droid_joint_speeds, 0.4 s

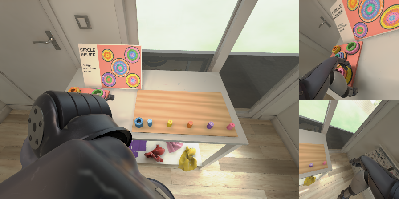R joints 91 35 -64 117 -115 105 -108, 499 -101 450, 0 0 -100, 100 0 0, 96, tips 15 -12 123, 21 106 124, 4 106 125, -13 107 122, -28 104 102. L joints -43 4 48 128 4 -73 53, 138 544 87, 1 1 -100, -11 -99 -1, 62, tips 15 -8 125, 24 -85 125, 6 -85 126, -10 -41 66, -21 -39 59. Torso joints 807. Base. Head 49 52. Camera 100 56 711, 40 47 -79, 75 -66 0

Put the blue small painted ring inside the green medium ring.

[0.00, 0.01, 0.00, 0.00, 0.00, 0.00, -0.01, 0.00, 0.000, 0.000, 0.000, 0.000, 0.000, 0.000, 0.000, 0.000, 0.000, 0.000, 0.000, 0.000, 0.000, 0.000, 0.000, -0.20, 0.30, -0.61, 0.23, -0.14, 0.10, 0.14, 0.35, 0.000, 0.000, 0.000, 0.000, 0.000, 0.000, 0.000, 0.000, 0.000, 0.000, 0.000, 0.000, 0.000, 0.000, 0.000, -0.001, 0.000, 0.000, 0.000, 0.00, 0.00]
